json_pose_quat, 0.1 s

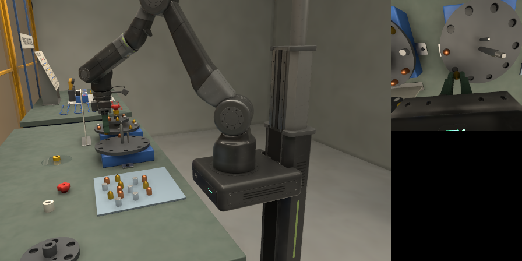R 447 -354 104, 0 1 -100, 0 100 1, 14. Base. Camera 503 847 417, -33 -90 -27, -94 34 -2
{"arm": {"position": [0.447, -0.354, 0.104], "rotation": [0.002, 0.000, -1.000, -0.003], "gripper": 0.014}, "base": [0.000, 0.000, 0.000]}

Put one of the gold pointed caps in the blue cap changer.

{"arm": {"position": [0.447, -0.359, 0.097], "rotation": [0.001, 0.000, -1.000, 0.000], "gripper": 0.008}}
